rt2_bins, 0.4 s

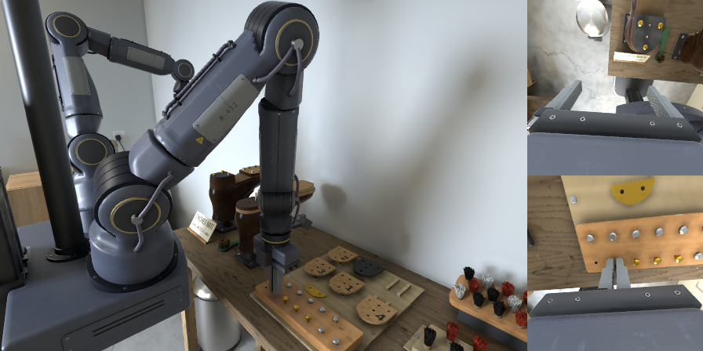R 331 -252 44, 0 0 -100, -1 -100 0, 4. L 363 257 341, 0 0 -100, 0 -100 0, 110. Base. Camera -43 -671 473, 61 75 -27, 78 -63 0

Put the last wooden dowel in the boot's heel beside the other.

0 128 128 136 128 128 128 255 128 128 128 128 128 128 0 128 128 128
